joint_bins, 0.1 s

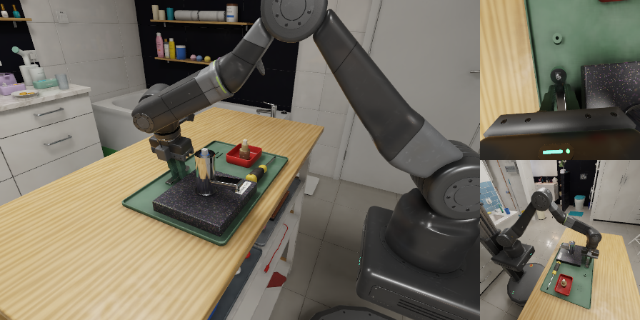R joints -14 57 61 -12 65 -71, 691 49 20, 0 -19 -98, -100 0 0, 19. Torso joints 424. Base. Camera 240 570 419, 38 -80 -47, -89 -45 3

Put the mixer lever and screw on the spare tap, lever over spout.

128 125 127 128 132 127 0 128 128 128 128
